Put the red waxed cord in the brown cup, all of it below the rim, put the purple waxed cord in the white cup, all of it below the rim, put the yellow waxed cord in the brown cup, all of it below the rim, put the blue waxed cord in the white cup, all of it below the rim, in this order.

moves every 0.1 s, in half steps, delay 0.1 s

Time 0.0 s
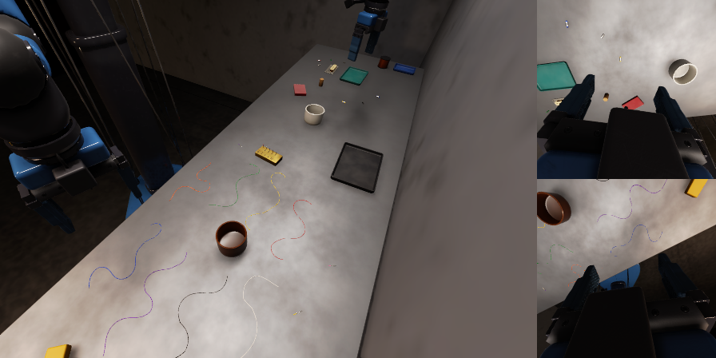C548 R438589311500600500425500433094e387549370 L586589477500600500425500433094e506529481

hold
B501501502
B505505506
B510510512
B515515518
B519519523
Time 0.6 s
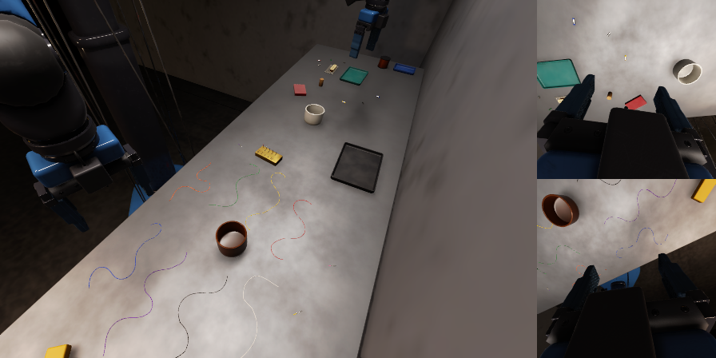C548 R445588312500600500427500431094e392549370 L588588482501600500427500431094e509529484

B523523528
B526527532
B527529535
B528530537
B529531538
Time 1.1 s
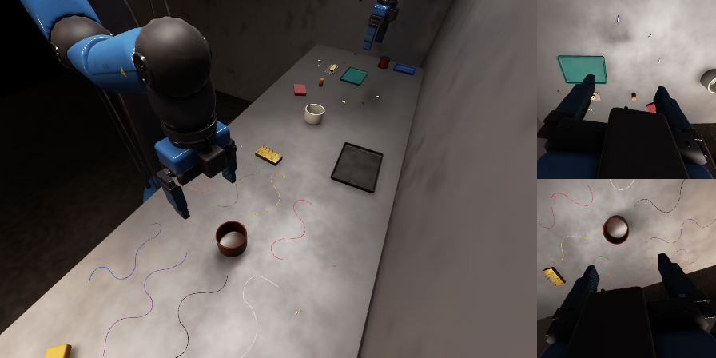C548 R483589321500600500436500423094e421549372 L605589507500600500436500423094e524529498

R498498501 L498498501 B530532538
B529531537
B527528534
B525525531
B522522527
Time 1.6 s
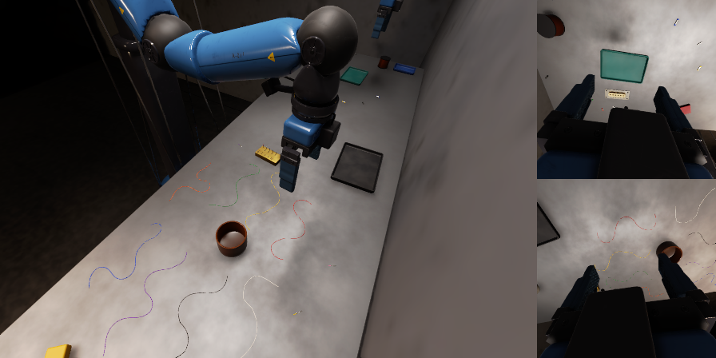C548 R521589336499600500446500416094e456549379 L619589536500600500446500416094e541529518

B518518523
B513514517
B509509511
B504504505
hold
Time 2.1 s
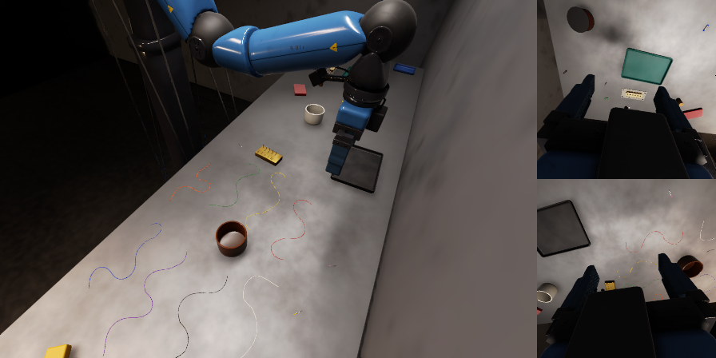C548 R544589348499600500453499412094e475549385 L626589554500600500453500412094e549529530

hold
hold
hold
hold
hold
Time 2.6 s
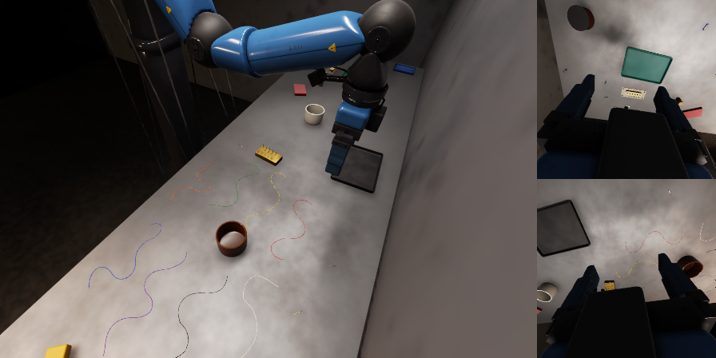C548 R543589347500600500453500412094e476549386 L625588554500600500453500412094e549529531

hold
hold
hold
R491510495500506500460
R484526490500514500460
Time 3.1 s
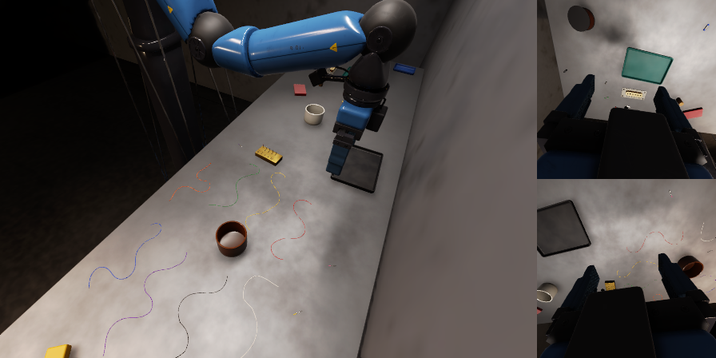C548 R543589347500600500452500412094e476549386 L625589554500600500453500412094e549529531

R475546482500524500460
R465560477500530500500
R461568475500534500460
R461570475499536498460
R468572477499536498469
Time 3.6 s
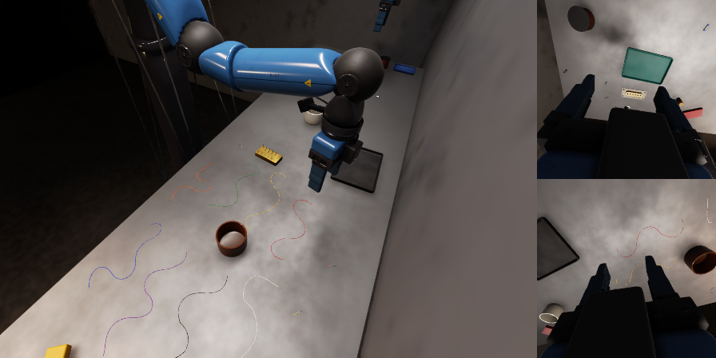C548 R535604342499600500431500427054e469553385 L625589554500600500453500412094e549529531

R475572482500534500500
R480574488500534500500
R486572493500532500500
R493554495499524498500
R497534497499516498500
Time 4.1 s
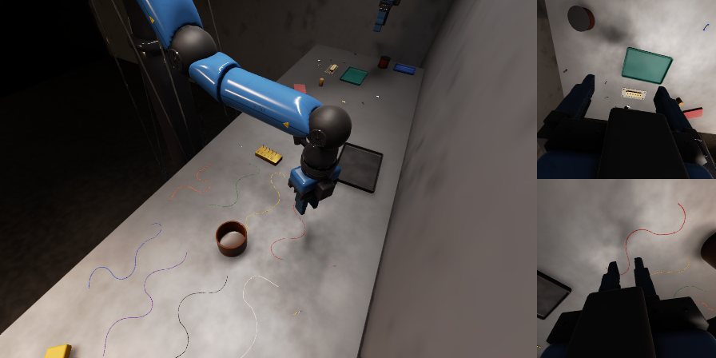C548 R529624338499600501412500452026e465555385 L625589554500600500453500412094e549529531

R499516498500508500500
R500504500
hold
hold
R500508500
R498522501
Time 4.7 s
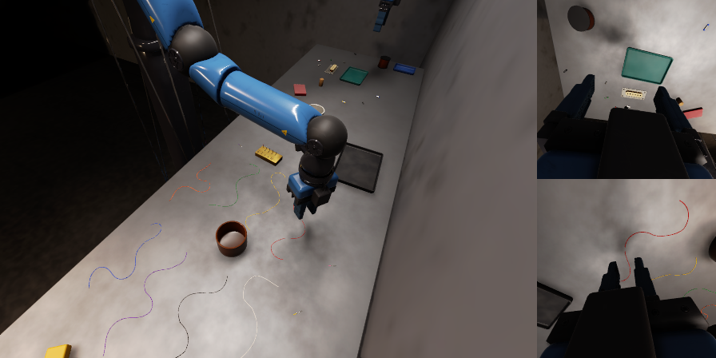C548 R529627338500600500410500457026e466554384 L625589554500600500453500412094e549529531

R498536501
R498544501
R500538500
R500526500
R500518500
